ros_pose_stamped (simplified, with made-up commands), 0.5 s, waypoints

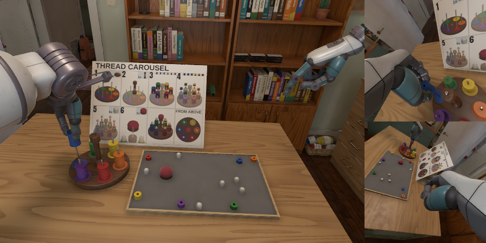R 802 -261 251, 0 0 -100, 39 92 0, 0, tips 44 96 117, 40 136 150, 8 50 80. L 803 452 141, 0 0 -100, -82 -57 0, 23, tips 21 -35 153, 34 -79 154, 9 -79 155. Camera 181 204 530, 86 -10 -50, -10 -99 3
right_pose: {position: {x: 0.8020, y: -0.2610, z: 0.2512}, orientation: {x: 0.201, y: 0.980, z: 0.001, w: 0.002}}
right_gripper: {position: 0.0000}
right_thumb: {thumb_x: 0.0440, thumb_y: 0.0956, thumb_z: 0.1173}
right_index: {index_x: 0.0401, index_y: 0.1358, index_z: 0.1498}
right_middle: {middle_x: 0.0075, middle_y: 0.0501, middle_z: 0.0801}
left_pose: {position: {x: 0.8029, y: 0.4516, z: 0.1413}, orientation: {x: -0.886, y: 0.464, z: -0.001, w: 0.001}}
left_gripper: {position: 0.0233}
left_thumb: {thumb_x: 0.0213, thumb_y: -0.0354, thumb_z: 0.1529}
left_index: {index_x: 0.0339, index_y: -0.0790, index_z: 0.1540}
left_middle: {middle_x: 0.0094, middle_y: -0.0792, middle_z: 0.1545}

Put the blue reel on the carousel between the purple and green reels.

right_pose: {position: {x: 0.8020, y: -0.2609, z: 0.2512}, orientation: {x: 0.201, y: 0.980, z: 0.001, w: 0.002}}
right_thumb: {thumb_x: 0.0439, thumb_y: 0.0956, thumb_z: 0.1173}
right_index: {index_x: 0.0404, index_y: 0.1356, index_z: 0.1494}
right_middle: {middle_x: 0.0075, middle_y: 0.0495, middle_z: 0.0804}
left_pose: {position: {x: 0.8023, y: 0.4522, z: 0.1275}, orientation: {x: -0.886, y: 0.464, z: -0.001, w: 0.001}}
left_gripper: {position: 0.0081}
left_thumb: {thumb_x: 0.0213, thumb_y: -0.0426, thumb_z: 0.1512}
left_index: {index_x: 0.0334, index_y: -0.0759, index_z: 0.1532}
left_middle: {middle_x: 0.0093, middle_y: -0.0745, middle_z: 0.1528}
